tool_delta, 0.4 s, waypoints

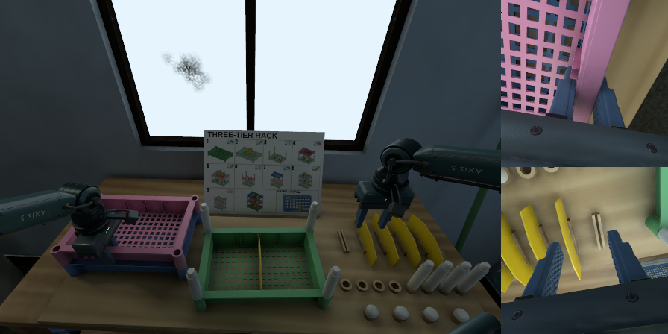R 309 486 412, -1 100 0, -100 -1 3, 50. L -360 561 365, -1 100 0, -4 0 -100, 18. Base. Head -22 37. Camera 666, 0 60 80, 100 0 0

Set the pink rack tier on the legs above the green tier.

R500500500 L506500391500501499482 B500500500
